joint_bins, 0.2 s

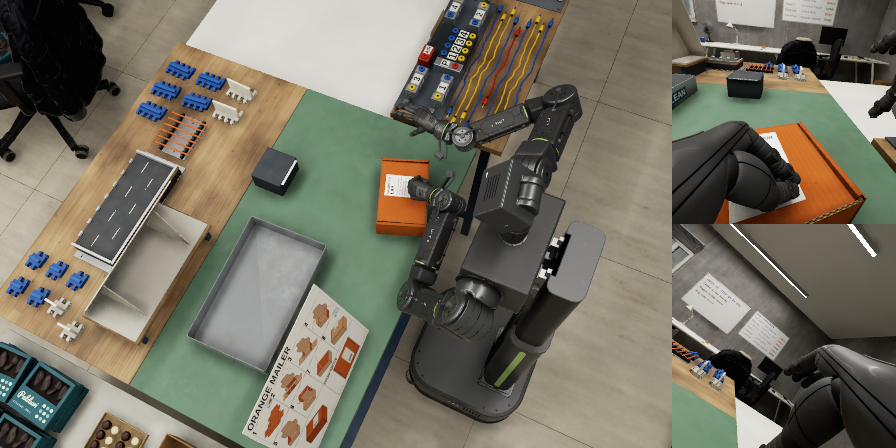R joints -31 76 -1 128 -44 -46 116, 484 -363 183, 77 -3 -64, 63 -13 76, 81, tips 12 -10 103, 17 88 105, 3 90 105, -11 90 103, -24 87 86. L joints 29 -7 -79 99 -20 -80 118, 375 -241 100, 22 -68 -70, -95 -31 0, 0, tips 12 -34 104, 18 -41 105, 3 -41 105, -10 -42 102, -21 -44 92. Torso joints 783. Base. Camera 60 668 1853, 25 -34 -91, -89 -44 -8

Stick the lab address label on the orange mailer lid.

129 128 127 128 128 128 127 255 128 128 128 128 128 128 128 128 128 128 128 128 128 128 128 134 142 136 151 142 127 114 151 128 157 130 130 101 130 127 102 131 126 102 130 125 105 128 128 128 128 128
